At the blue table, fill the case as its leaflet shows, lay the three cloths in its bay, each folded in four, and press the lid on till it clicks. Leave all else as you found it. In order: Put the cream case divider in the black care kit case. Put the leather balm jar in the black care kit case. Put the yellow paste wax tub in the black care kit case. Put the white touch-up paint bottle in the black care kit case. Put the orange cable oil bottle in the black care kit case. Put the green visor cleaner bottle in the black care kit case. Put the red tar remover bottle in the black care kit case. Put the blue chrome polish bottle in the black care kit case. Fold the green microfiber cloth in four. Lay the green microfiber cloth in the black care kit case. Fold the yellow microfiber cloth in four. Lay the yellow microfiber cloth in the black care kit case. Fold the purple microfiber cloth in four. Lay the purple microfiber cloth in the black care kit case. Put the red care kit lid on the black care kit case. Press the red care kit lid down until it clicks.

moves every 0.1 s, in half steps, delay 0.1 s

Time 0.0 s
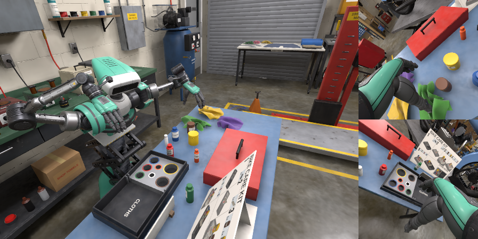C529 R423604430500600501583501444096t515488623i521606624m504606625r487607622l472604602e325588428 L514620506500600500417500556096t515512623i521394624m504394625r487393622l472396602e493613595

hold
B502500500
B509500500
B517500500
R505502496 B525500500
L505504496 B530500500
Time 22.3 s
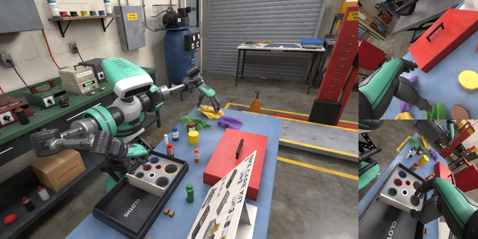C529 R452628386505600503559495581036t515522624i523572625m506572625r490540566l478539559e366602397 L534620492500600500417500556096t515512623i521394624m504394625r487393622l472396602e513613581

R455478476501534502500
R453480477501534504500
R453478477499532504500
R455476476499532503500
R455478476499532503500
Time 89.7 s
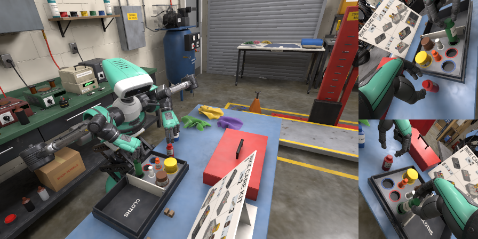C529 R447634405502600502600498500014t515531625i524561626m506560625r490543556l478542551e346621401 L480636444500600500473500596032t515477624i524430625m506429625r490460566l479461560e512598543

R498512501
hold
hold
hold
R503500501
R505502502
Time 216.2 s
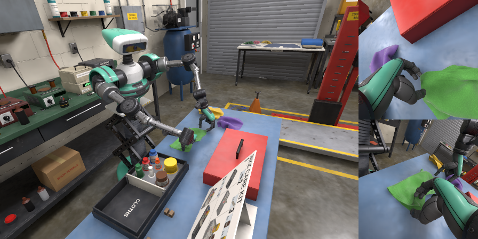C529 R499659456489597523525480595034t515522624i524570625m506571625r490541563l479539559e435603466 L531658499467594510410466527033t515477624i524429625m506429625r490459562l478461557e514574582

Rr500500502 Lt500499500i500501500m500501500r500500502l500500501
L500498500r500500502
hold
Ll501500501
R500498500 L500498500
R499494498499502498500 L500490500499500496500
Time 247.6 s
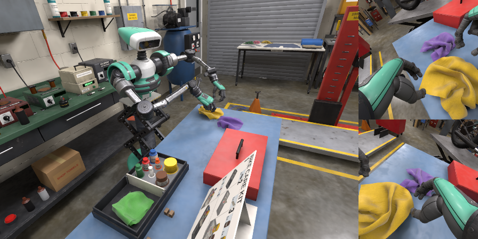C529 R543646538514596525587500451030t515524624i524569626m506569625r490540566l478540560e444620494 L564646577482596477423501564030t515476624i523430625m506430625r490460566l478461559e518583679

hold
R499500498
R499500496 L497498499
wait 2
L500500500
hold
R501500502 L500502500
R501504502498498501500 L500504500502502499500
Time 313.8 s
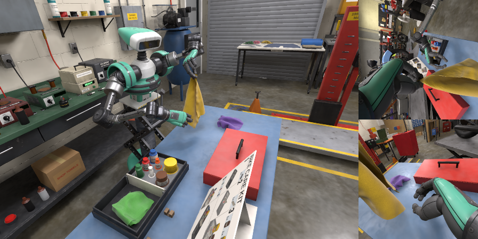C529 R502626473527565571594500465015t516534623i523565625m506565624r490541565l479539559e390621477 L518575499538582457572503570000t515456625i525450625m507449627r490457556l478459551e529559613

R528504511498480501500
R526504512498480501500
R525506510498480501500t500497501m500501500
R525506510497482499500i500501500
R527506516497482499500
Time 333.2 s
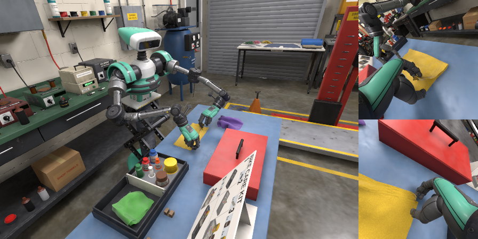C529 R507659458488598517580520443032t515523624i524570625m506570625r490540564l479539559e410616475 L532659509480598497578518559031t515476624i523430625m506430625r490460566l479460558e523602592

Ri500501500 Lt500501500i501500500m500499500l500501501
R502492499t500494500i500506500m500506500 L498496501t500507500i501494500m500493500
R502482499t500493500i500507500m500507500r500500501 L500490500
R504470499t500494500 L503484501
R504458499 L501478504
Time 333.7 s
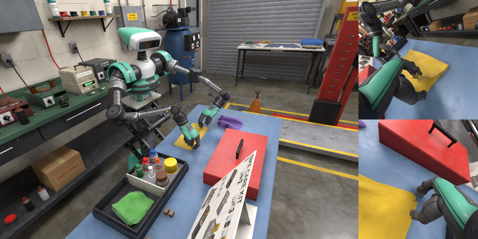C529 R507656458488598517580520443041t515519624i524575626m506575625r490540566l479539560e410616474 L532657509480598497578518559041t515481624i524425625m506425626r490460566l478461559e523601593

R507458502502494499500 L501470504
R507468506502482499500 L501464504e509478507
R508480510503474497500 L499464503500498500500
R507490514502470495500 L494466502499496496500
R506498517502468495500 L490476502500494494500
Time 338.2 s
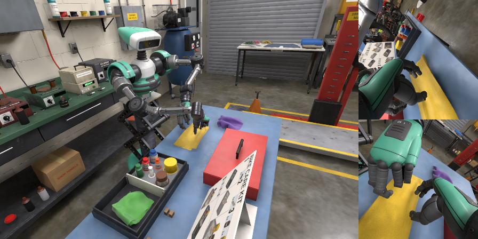C529 R519650482489599509547497588044t515517624i524576626m506576625r490540566l479539560e440609484 L502650495527595482548503588044t515483624i524424625m506424626r490460566l478461559e529580601

R501530515 L499530496
R500528513 L497528497
R501526508 L497526499
R500522506 L500522500
R499520503 L500520500
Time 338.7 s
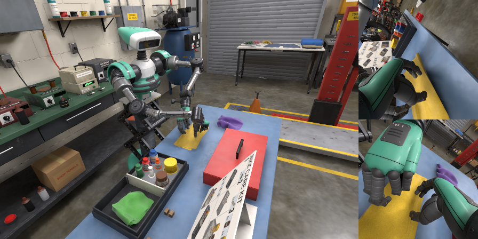C529 R519658485489599509547497588044t515517624i524576626m506576625r490540566l479539560e439613485 L502658495527595482548503588044t515483624i524424625m506424626r490460566l478461559e528585599

R500516500 L500516500
R500512500 L500510500
R500508500 L500506500
L500504500
R500500500
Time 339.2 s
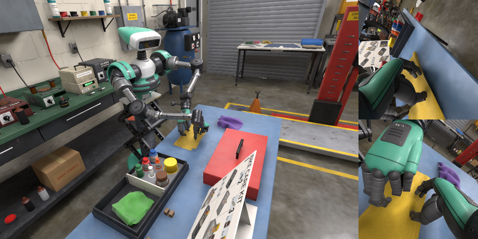C529 R519662485489599509547497588044t515517624i524576626m506576625r490540566l479539560e439615486 L502661495527595482548503588044t515483624i524424625m506424626r490460566l478461559e528587599

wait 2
R500502500 L500504500i499499500e501496497
R500504500 L500506500e501498497
L498506501i499499501e500502500
Le498502501
Li501498501
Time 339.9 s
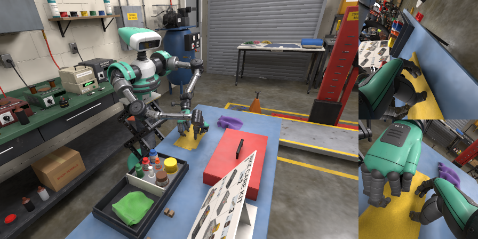C529 R519662485489599509547497588044t515517624i524576626m506576625r490540566l479539560e439615486 L502661495527595482548503588043t515483624i523425625m506424626r490460566l478461559e528587598

hold
Rt500503500i500497500m500497500 Lt500497500i501502500m500503500
Rt500505500i500494500m500495500 Lt500495500i501505500m500506500
R499504498
Rt500505500i500494500m500496500 L503506501t500496500i501505500m500506500
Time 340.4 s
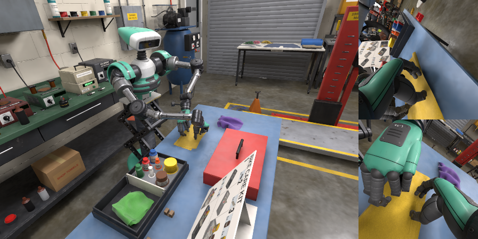C529 R519662485489599509547497588039t515519624i524572626m506573625r490540566l479539560e439615486 L502661494527595481548504588038t515480624i523426626m506427626r490460566l478461559e528587598

R500504500t500504500i500494500m500496500 Lt500496500i500505500m500506500
Rt500504500i500494500m500496500 Li500505500m500506500
Rt500504500i500494500m500496501 Lt500496500i500506500m500506500
Rt499504500i500494500m500496501 Lt500496500i500506500m500506500
Rt499504500i500494500m500496501 Lt500496500i500506500m500506500
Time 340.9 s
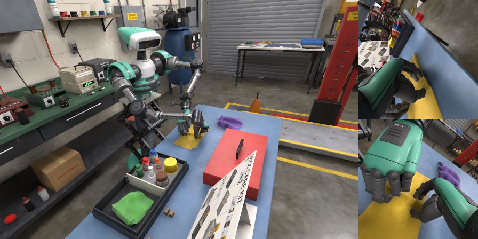C529 R519662485489599509547497588027t516524624i524564626m506568625r490540566l479539560e439615486 L502661494527595481548504588025t515475624i523432626m506436626r490460566l478461559e528587598

Rt499505500i500494500m500495500 Lt500496500i500506500m500506500
Rt500505500i500494500m500495500 Lt500496500i501506500m500506500
Rt500505500i500493499m500495500 Lt500495500i501506500m500506500
Rt500505500i500493500m500496501 Lt500495500i500506500m500506500
Rt500505500i500494500m500496501 Lt500495500i500506500m500506500
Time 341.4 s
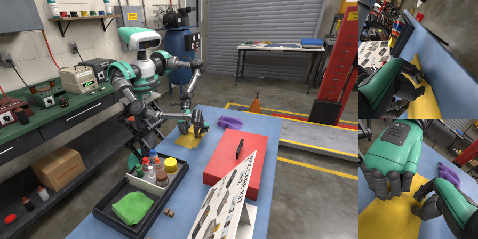C529 R519662485489599509547497588012t515530625i524555626m506560625r490540566l479539560e439615486 L502661494527595481548504588011t515469624i524440626m506445626r490460566l478461559e528587598

Rt500506500i499494499m500496500 Lt500495500i500507499m500506499
Rt500506500i499494498m500495500 Lt501495500i500507499m500506499
Rt500507499m500495500 Lt501494500i500506500
Rt500504499m500495500 Lt501493500i500505500
Ri499498499m500495500 L501508502t501496499i500501500
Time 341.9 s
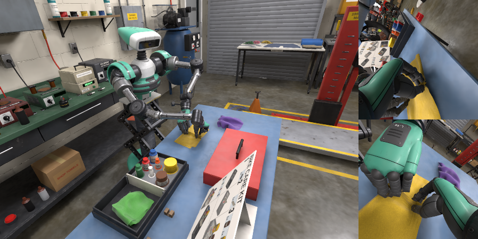C529 R519662485489599509547497588004t515533626i525550626m506554625r490540566l479539560e439615486 L502661494527595482548504588001t514466625i524448626m507451626r490460566l478461559e528587598

R499506498i499499500m500495500 L501508502500500500500t502484495i498506497m499508496r500500499l501500499
Rm500495500 Lt503473490i497512495m498513493r500500497l501500497
Rt500508498i499497499m500498499 Lt505466485i496514493m497516490
Rt501519494i497491497m499494496r500500498l500501498 Lr500500497
Rt502529488i496487494m498490493r500500497l501500497 Li496511495r500500497l501499497
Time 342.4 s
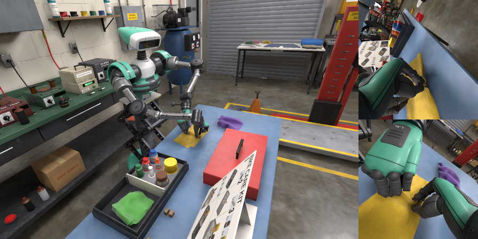C529 R519662485489599509546497588001t516534625i524550626m507550625r490540566l479539560e439615486 L502661494527594481548504588000t514465625i524454624m507451626r490460564l479461557e528587599

Rt503532486i495485493m498487492 Lr500500497
Rm500488493r500500497l501501497 Lr500500497
Rt502529487m501491495r500500497l501500497 Lr500500497l500500498
Ri493487494 Ll500500498
Rr500500497l500500498 Lr500499497
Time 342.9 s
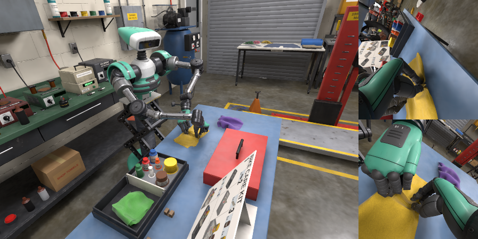C529 R519662485489599509547497588000t518537624i527549625m506546623r490540561l479540555e439615486 L502662494527594481548504588000t512464625i518453624m507452626r491460559l479460553e528587598

Rt500530487i492487494m498490495l500500498 Ll500499499
Rr500501497 Ll500499499
Ri492486494l500501498 Lr499499499
Ri494484493r499501498 Ll500499499
Lr499499499
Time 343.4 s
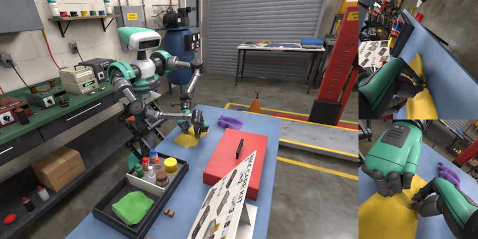C529 R519662485489599509547497588000t518537625i525550626m507547624r491541558l479540552e439615486 L502662495527594481548504588000t512464625i518453624m507452626r490459557l479459551e528587598

Rt501531486m498489494r499501499l500501499 Lr500499499
Rr500501499 Lr500498499
Rl500501499
Rr500501499
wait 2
R499500498 L500498500
R499494498 L500492500
R500486500r500501500 L500482500
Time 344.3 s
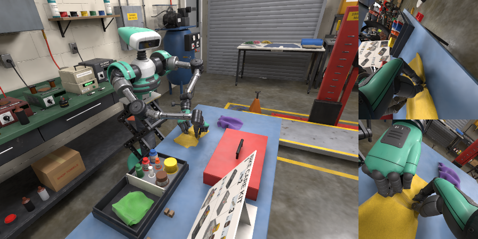C529 R519662485489599509547497588000t517537625i522550626m506546624r490543556l478542551e439615486 L502661495527595481548504588000t512464625i518453624m507452626r490457556l478458551e528587599

R500474500 L500474500
R500466500 L498468501
R500466500 L498466501
R500468500 L500468500
R500472500 L500472500e501478502
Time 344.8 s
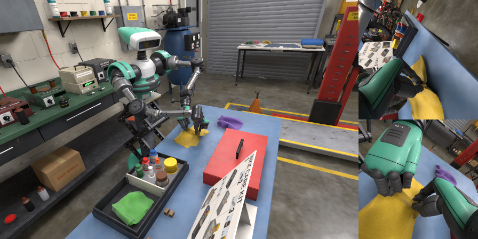C529 R519655485489599509547497588000t517538625i522550626m506546624r490543556l478542551e439613485 L502655495527595481548504588000t512464625i518453624m507452626r490457556l478458551e529584600

R500478500 L500478500
R498484501 L498486501
L500492500
hold
R501500502
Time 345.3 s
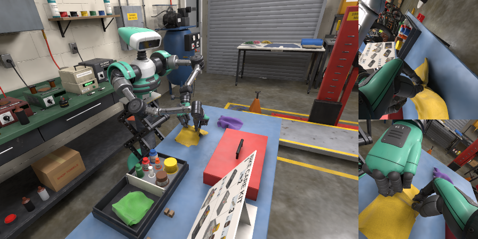C529 R519650485489599509547497588000t517538625i522550626m506546624r490543556l478542551e439612484 L502650494527595481548504588000t512464625i518453624m507452626r490457556l478458551e529581600

hold
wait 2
R500496500 L498496501
R500490500 L498490501
R500482500 L501482502
R500478500 L501478502
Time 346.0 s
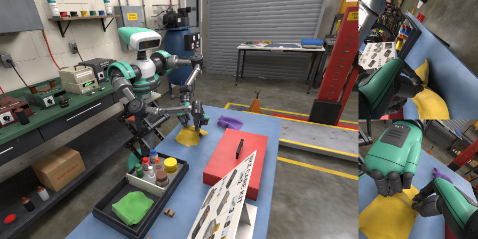C529 R519649485489599509547497588000t517538625i522550626m506546624r490543556l478542551e439612484 L502649494527595482548504588000t512464625i518453624m507452626r490457556l478458551e529580600

R498474501e497488492 L500476500
R498474501e497486491 L498474501
R499476498 L498474501
R500478500 L500476500
R500480500 L501482502
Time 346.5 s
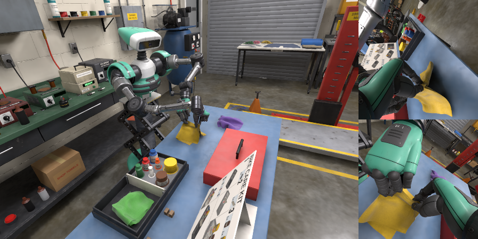C529 R519643485489599509547497588000t517538625i522550626m506546624r490543556l478542551e439609483 L502642494527595481548504588000t512464625i518453624m507452626r490457556l478458551e529577601

R501486502 L501488502
hold
R500498500
hold
hold
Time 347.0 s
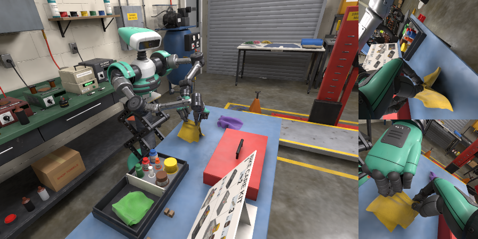C529 R519640485489599509547497588000t517538625i522550626m506546624r490543556l478542551e439608482 L502640495527595481548504588000t512464625i518453624m507452626r490457556l478458551e529576602

L498498501
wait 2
R498494501 L500494500
R499486503 L500486500
R501476502 L501476502
R501468502 L499468504
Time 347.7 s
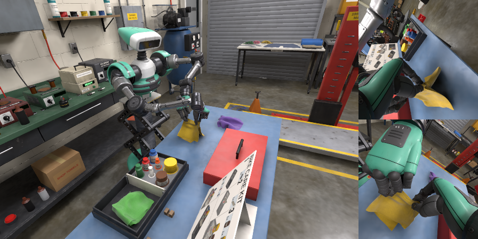C529 R519639485489599509547497588000t517538625i522550626m506546624r490543556l478542551e439607482 L502638495527595482548504588000t512464625i518453624m507452626r490457556l478458551e529576602

R501458504 L500458506e498472507
R503450508 L500450506e499472509
R505448509 L503448509e500476513
R507450512 L505450513
R508450516 L508450516
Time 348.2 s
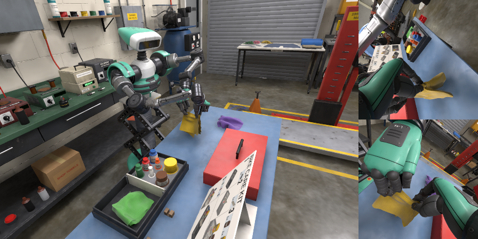C529 R520628487489599509547497588000t517538625i522550626m506546624r490543556l478542551e441603482 L503627496527595481548504588000t512464625i518453624m507452626r490457556l478458551e529570604

R509452520 L509454518
R509452520 L509452520
R509452520 L509452520
R511452519 L510452522
R511454519 L509454520
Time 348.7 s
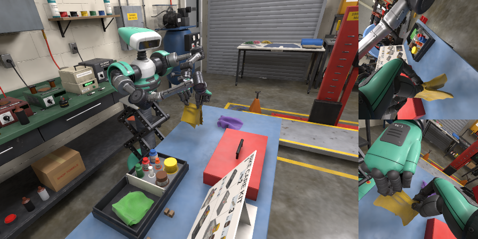C529 R522615491489599509547497588000t517538625i522550626m506546624r490543556l478542551e445597483 L505614501527594481548504588000t512464625i518453624m507452626r490457556l478458551e530566610

R508460516e511486507 L509460518e498480518
R507466514e511480507 L507466512502500499500
R505476509e507482506 L505476509
R505480507 L502480506
R499496504 L500494506
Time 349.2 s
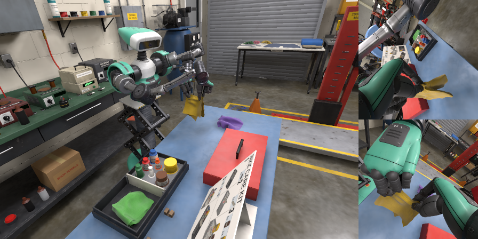C529 R525604495489599509547497588000t517538625i522550626m506546624r490543556l478542551e449591485 L508604505527594482548503588000t512464625i518453624m507452626r490457556l478458551e530561615

hold
hold
hold
hold
B500496500
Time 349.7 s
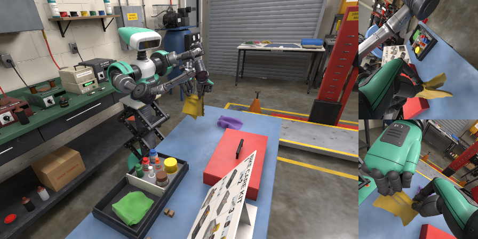C529 R525604496489599509547497588000t517538625i522550626m506546624r490543556l478542551e449591486 L508603505527595482548503588000t512464625i518453624m507452626r490457556l478458551e530561615

B501490500
B502482500
B503474500
B504466500
B504460500
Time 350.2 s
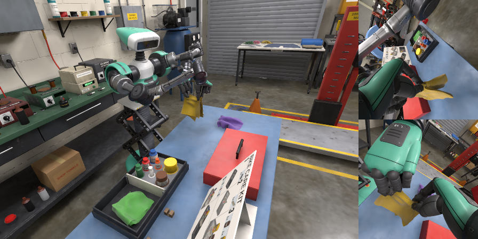C529 R522604490489599509547497588000t517538625i522550626m506546624r490543556l478542551e445591479 L505603500527595482548503588000t512464625i518453624m507452626r490457556l478458551e527561609

B505454500
B506449500
B506444501
B506439501
B507436500
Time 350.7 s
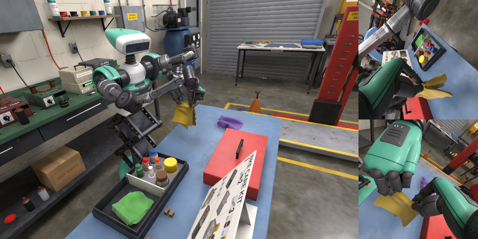C529 R509604467489599509547497588000t517538625i522550626m506546624r490543556l478542551e433591457 L492603477527595482548503588000t512464625i518453624m507452626r490457556l478458551e515561586

B507433500
B507432500
B508431500
B508431500
B507432501
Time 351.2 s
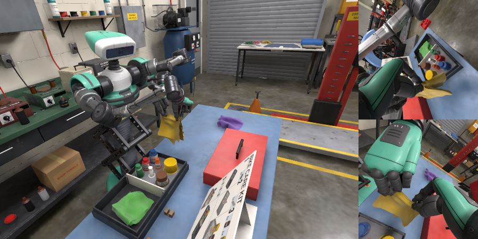C529 R492604435489599509547497588000t517538625i522550626m506546624r490543556l478542551e416591425 L475603445527595482548503588000t512464625i518453624m507452626r490457556l478458551e498561554

B507435501
B507438500
B506441500
B506446500
R501498502 B505451500
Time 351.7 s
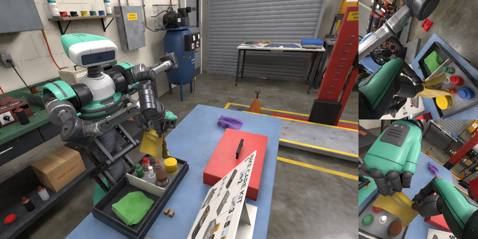C529 R476604404489599510546497589000t517538625i522550626m506546624r490543556l478542551e400591394 L459603414527595482547503588000t512464625i518453624m507452626r490457556l478458551e481561524

B505457500
B504463500
B503471500
B502478500
B502486500
